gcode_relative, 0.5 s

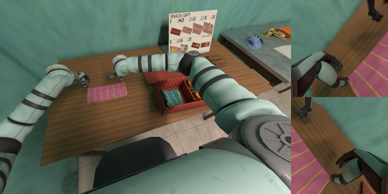R 585 -9 61, 0 0 -100, 99 12 0, 30, tips 13 18 105, 18 61 106, 3 60 106. L 586 191 62, 0 0 -100, -99 12 0, 30, tips 13 -18 104, 18 -61 105, 4 -61 105. Base. Head -17 52. Camera 134 -21 544, 48 -18 -86, -29 -96 4

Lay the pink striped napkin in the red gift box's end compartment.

T1 G91 G1 X0.2 Y-9.8 Z10.0 A0.0 B0.0 C0.5 S30.4
T2 G91 G1 X-0.8 Y-1.9 Z1.4 A0.0 B0.1 C-1.5 S42.0
T2 M100 (thumb) 0.1 6.1 0.0
T2 M100 (index) 0.1 -5.1 0.0
T2 M100 (middle) -0.3 -5.5 0.0
